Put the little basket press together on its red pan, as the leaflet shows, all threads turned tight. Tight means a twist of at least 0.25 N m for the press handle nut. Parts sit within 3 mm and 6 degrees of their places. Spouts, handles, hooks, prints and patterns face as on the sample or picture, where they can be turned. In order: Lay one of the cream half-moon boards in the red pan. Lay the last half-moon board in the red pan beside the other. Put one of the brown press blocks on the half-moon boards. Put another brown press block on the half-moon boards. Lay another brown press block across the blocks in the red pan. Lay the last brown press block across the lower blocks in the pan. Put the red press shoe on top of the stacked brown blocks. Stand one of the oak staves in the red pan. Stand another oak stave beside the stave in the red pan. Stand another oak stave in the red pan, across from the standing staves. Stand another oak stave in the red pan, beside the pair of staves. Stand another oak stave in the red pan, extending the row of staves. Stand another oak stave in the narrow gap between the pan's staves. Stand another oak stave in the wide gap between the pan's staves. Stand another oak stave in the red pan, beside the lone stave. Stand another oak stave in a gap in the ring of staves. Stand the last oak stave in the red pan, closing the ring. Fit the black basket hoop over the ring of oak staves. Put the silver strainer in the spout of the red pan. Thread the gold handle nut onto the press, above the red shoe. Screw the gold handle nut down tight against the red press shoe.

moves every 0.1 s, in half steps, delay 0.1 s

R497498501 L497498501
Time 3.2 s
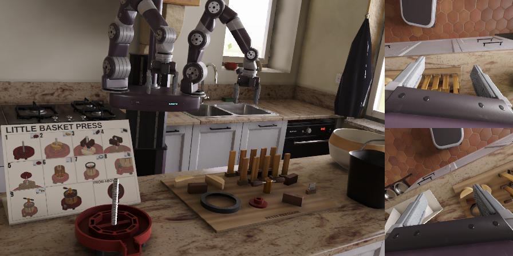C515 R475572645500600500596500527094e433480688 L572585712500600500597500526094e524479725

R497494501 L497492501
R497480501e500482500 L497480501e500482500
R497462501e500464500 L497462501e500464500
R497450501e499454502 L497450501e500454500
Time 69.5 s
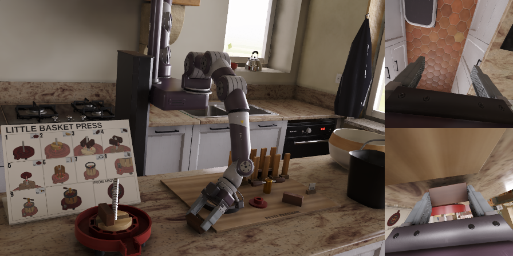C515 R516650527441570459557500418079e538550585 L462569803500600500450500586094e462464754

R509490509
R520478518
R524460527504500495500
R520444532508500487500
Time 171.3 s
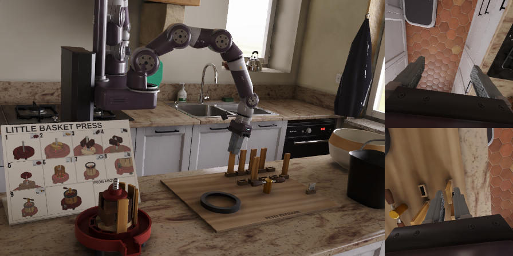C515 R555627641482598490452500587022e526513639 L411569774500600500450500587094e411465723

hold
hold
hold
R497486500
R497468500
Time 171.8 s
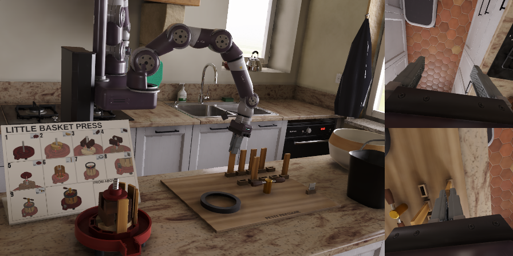C515 R555627641482598490452500587008e527513639 L411569774500600500450500587094e411465723

R487454492
R466448477
R440456462
R417468446
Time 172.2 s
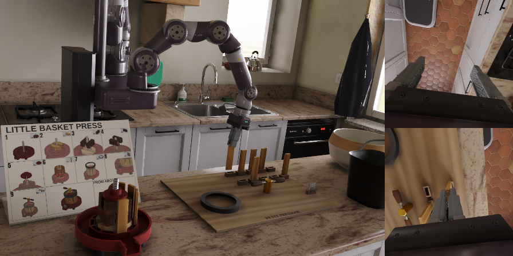C515 R551618639483598490451500587008e523505638 L411569774500600500450500587094e411465723

R403476437
R400480434
R402480433
R402480433
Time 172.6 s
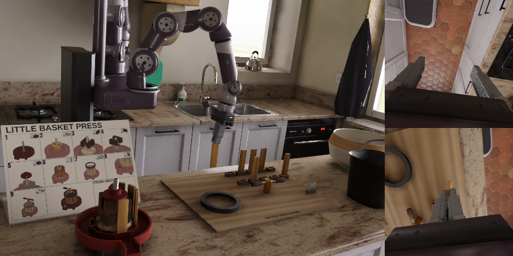C515 R532613626483598490452500587008e515494631 L411569774500600500450500587094e411465723

R404480431500498503500
R406482427
R409482425
R412480423
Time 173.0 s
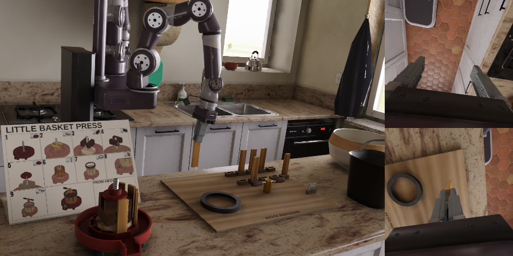C515 R513609612483598491451500587008e505486621 L411569774500600500450500587094e411465723

R417480419
R420480417
R422480413
R426480411497498502500
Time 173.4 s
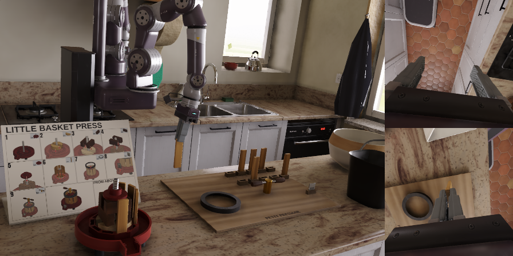C515 R496605595483598491451499587008e493482609 L411569773500600500450500587094e411465723

R431480407
R437480405
R439480401
R439480398
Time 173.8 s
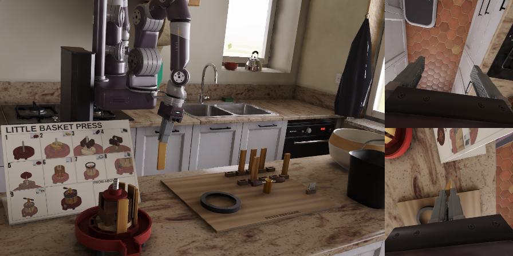C515 R482602576483598491450500587008e481479598 L411569773500600500450500587094e411465723

R439480398498498501500
R441480397
R441480397
R441480397
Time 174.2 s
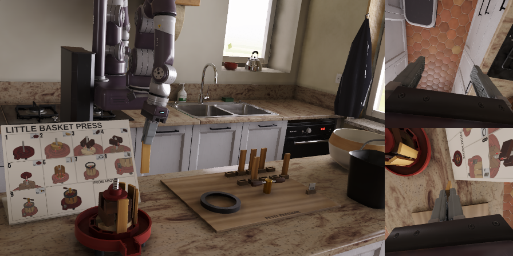C515 R469598555483598490449500586008e472477586 L411569773500600500450500587094e411465723

R440480400
R439482398
R439492398
R443510401
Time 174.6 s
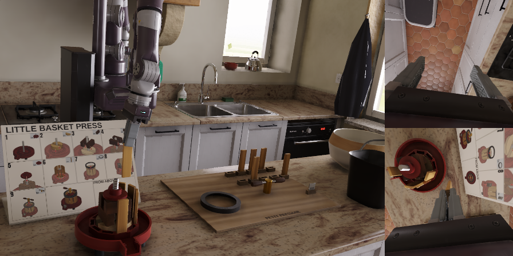C515 R457595535483598490449500586008e464478577 L410569773500600500450500587094e411465723

R451538415498498501500
R463570435
R478582462
R491570484
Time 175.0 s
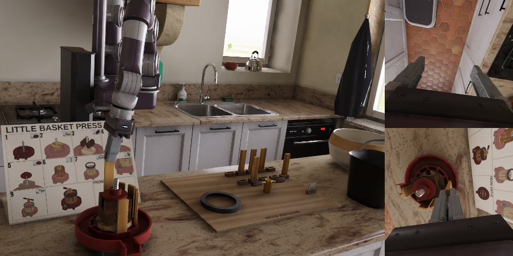C515 R447605519483598491449499586008e458488565 L410569773500600500450500587094e411465723

R499546498
hold
hold
R500498503
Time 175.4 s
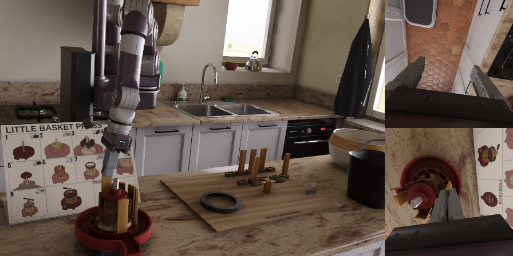C515 R447613518482598490449500586008e457496560 L411569773500600500451500587094e411465723

hold
R501500502
hold
R504500502
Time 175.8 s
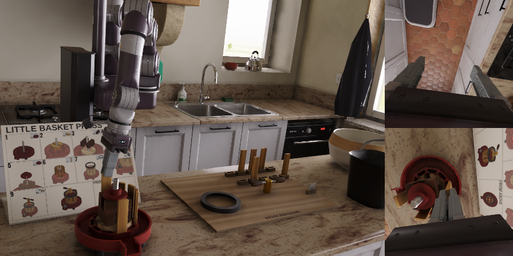C515 R447613518482598490449500586008e457496560 L410569773500600500450500587094e411465723

hold
R502498503
hold
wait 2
R504500499498500501500
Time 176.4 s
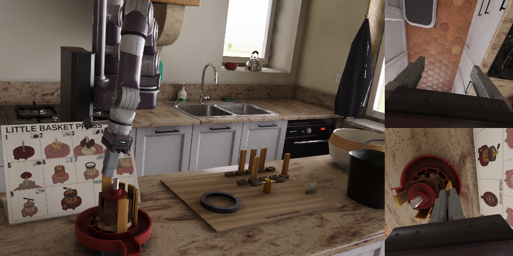C515 R447613518482598490449500586008e458497559 L410569773500600500450500587094e411465723

R508502497
R508502494
R506504495497500500500
R505504496
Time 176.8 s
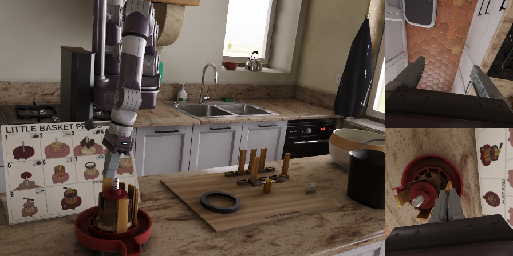C515 R448614517482598489449500586008e458497559 L410569773500600500450500587094e411465723

R503506500
R501508502
R501510502
R501510502
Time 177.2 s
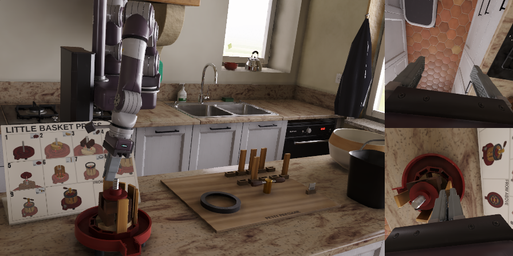C515 R448616516482598488449501586008e459499558 L410569773500600500450500587094e411465723

R502510503
R502508503
R501508502
R501508502
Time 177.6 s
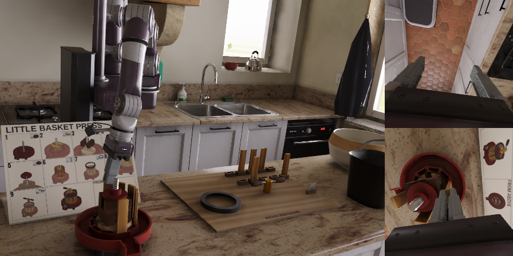C515 R449618516482598488449501586008e459501557 L410569773500600500450500587094e411465723

R500508503
R500506503
hold
R502500503
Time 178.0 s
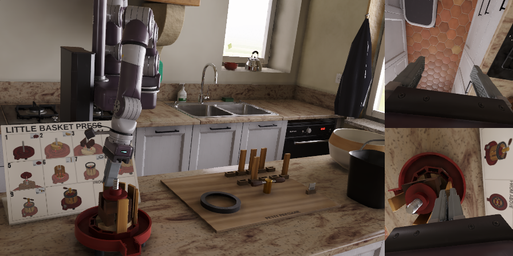C515 R448620516482598488449501586008e459502557 L410569773500600500450500587094e411465723

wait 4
R500498503
hold
R501496504
hold
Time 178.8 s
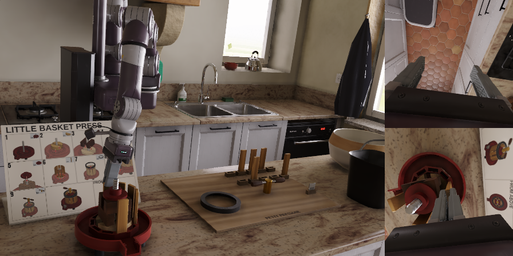C515 R448620516482598488449501586008e459502557 L410569773500600500450500587094e411465723

hold
R500498503500500500510
R500498503500500500508
R501496502
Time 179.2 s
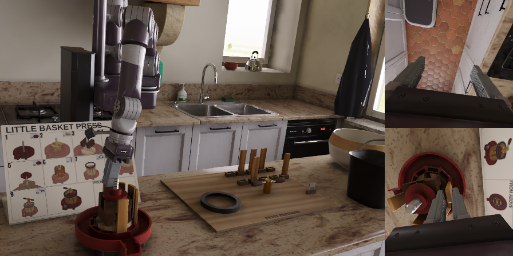C515 R448620517482598488449501586018e459502557 L410569773500600500450500587094e411465723

R505482504
R511464509
R530456525502500499500
R552464544502500496500
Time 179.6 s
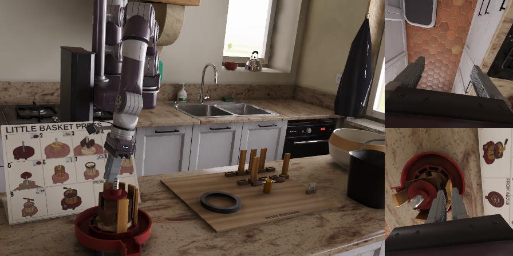C515 R450615517482598488449501586016e459499558 L410569773500600500450500587094e411465723

R572478562504500495500
R584492572506500491506
R592498577506500491500
R593502578507500490500
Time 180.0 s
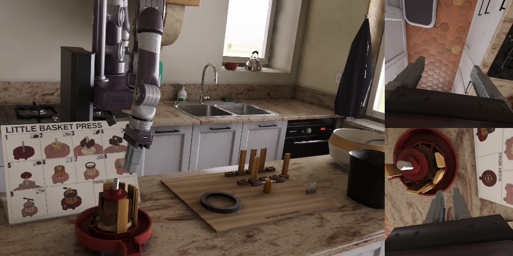C515 R465612530487599491449501586022e467492564 L411569773500600500450500587094e411465723

R593502578507500490500 L501500502
R593502578507500490500
R593500578506502491500
R591500578506502491500
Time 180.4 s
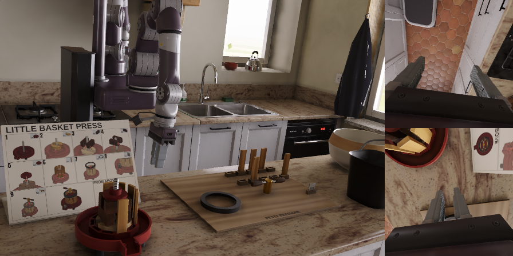C515 R484612545493600495449501586022e478489570 L411569773500600500450500587094e411465723

R591500578506500488500
R591502578506500488500
R592502577507500490500
R592500577507500490500
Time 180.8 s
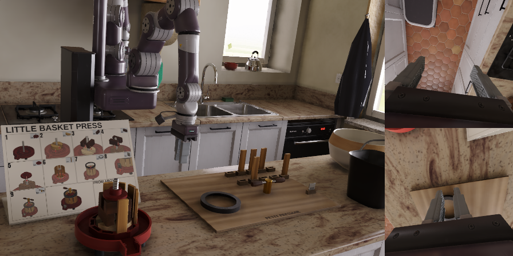C515 R503612560499600498449501586022e490488577 L411569773500600500450500587094e411465723

R592500577507500490500
R592500577506500488500
R594498575506500488500
R594496573506500488500
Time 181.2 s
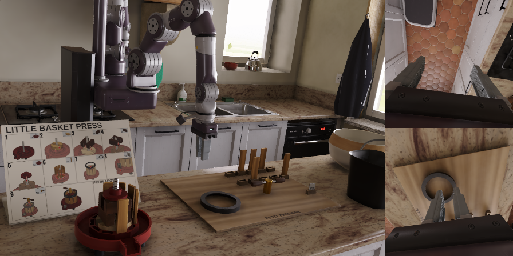C515 R522612576506600502449501586022e501488587 L411569773500600500450500587094e411465723

R593496574507500490500
R594498575507500490500
R594498575507500490500
R595498574507500490500
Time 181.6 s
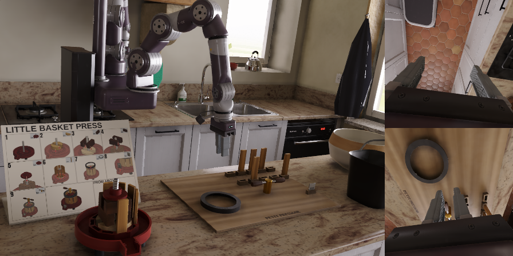C515 R541612591512599506450501586022e510490598 L411569773500600500450500587094e411465723

R595498574507500490500
R593498574507500490500e540516545
R593496574506502488500
R594498575506500488500
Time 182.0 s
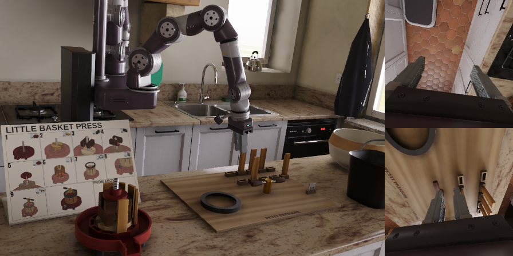C515 R560612606518598510450500586022e518493608 L411569773500600500450500587094e411465723

R594498575506500488500
R593496574507500490500
R594496573507500490500
R595496574506500488500
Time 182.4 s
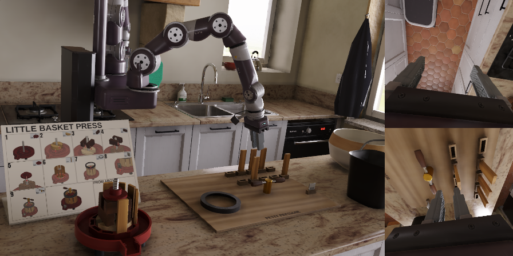C515 R579612622524596514450500587022e525498617 L411569774500600500450500587094e411465723

R594498575506500488500
R594498575506500488500
R591498575507500490500
R588498570507500490500
